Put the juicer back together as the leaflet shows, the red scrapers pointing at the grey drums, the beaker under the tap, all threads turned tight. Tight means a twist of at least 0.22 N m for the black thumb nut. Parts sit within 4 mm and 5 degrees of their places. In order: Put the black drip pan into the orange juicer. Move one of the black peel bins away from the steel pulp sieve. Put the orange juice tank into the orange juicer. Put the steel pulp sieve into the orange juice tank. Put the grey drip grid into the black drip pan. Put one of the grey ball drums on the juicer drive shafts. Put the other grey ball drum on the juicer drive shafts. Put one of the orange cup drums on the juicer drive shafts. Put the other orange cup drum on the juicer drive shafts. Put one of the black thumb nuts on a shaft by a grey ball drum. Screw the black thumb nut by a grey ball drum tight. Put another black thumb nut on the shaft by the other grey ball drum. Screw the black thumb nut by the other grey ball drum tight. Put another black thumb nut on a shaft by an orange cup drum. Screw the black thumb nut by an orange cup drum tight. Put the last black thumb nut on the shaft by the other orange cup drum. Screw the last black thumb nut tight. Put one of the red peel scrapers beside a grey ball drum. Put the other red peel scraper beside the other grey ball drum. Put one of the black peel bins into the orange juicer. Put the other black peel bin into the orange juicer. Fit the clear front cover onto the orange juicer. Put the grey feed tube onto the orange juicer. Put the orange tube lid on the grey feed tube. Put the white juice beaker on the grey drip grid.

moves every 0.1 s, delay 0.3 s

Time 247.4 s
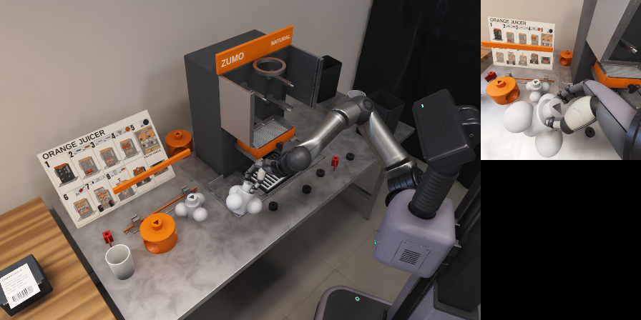C542 R503702443441575469472517595028t511515604i520556606m505556605r492537547e592660484

R527490513483529512500
R527491513483529512500
R526491513484528513500e513500508
R526492513484528513500
R525493513484528513500
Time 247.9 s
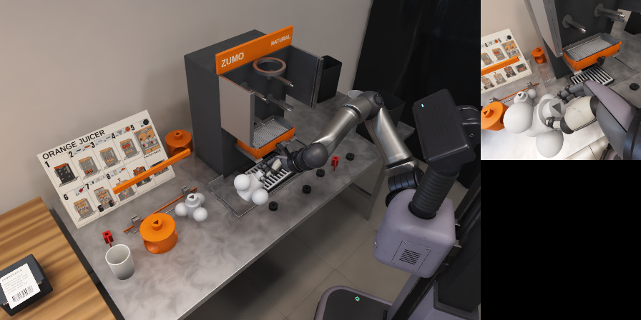C542 R514697449420558482507538592028t511515604i520556606m505556605r492537547e600658487

R524494514483528513500
R523495514483528514500
R521496515483528515500
R520496515484528515500
R518496516484528515500
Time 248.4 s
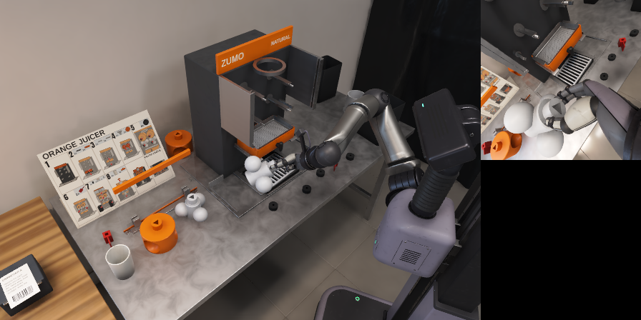C542 R524694456409540504531561573028t511515604i520556606m505556605r492537547e605658490

R516496517484528515500
R514497519484527516500
R512497520485527517500
R510497521485527518500
R507497522485526518500
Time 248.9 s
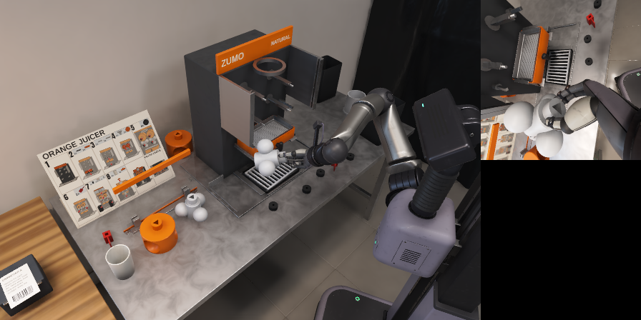C542 R532692464409526533538582542028t511515604i520556606m505556605r492537547e609659492

R503497523485526519500
R500497524486525519500
R498497522488522518500
R497497518491517514500
R497497512494512510500
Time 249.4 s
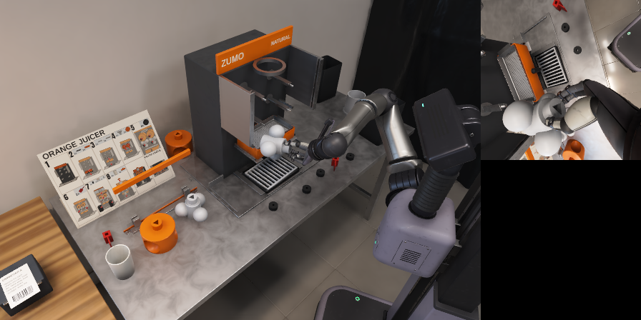C542 R536691474422515561526596509028t511515604i520556606m505556605r492537547e613661495

hold
hold
hold
R500499499
hold
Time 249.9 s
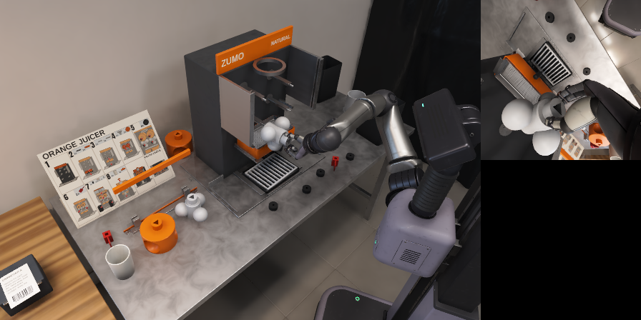C542 R536690482436511576508599493028t512515604i520556606m505556605r492537547e614663497

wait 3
R500499498
hold
hold
R499499500501501501500e497503501
R497499501502503502500
R496499503503504502500
R496500503504504502500
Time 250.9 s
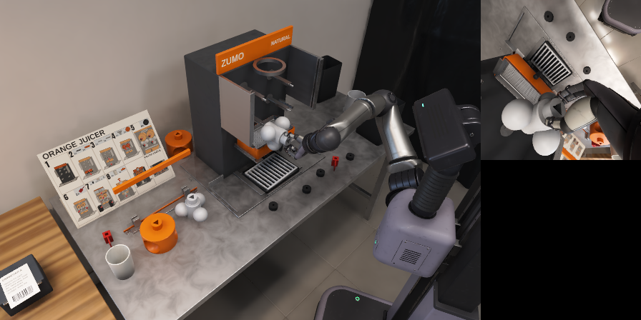C542 R535690482436511576507599492028t512515604i520556606m505556605r492537547e614663497

hold
hold
hold
hold
R499498500
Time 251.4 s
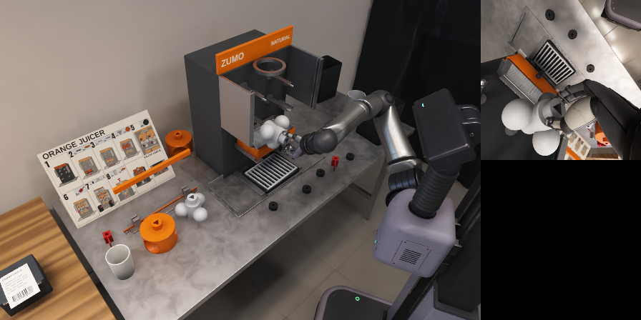C542 R534690483439507579505600495028t512515604i520556606m505556605r492537547e612663496

R498498501
R497498503
R496499504
R496499505
R495499505
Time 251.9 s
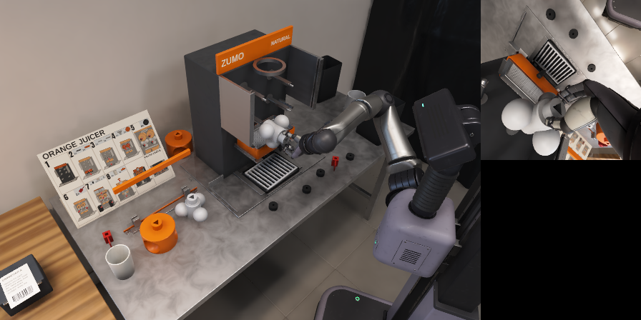C542 R534690484440507579505600495028t512515604i520556606m505556605r492537547e612663496

R495499505
R495499504
R495498504
R495498504
R495499504
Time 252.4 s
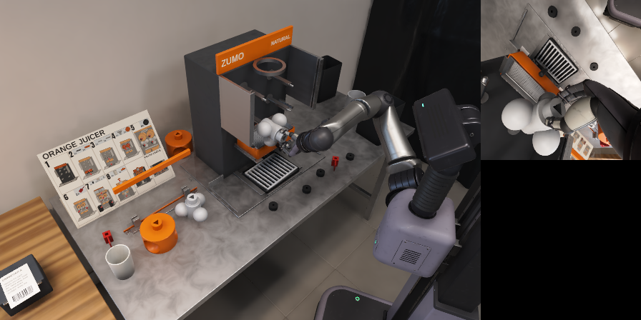C542 R532690486440507579505600495028t512515604i520556606m505556605r492537547e612664496

R495499505
R496499505
R497499504
R498499501
hold
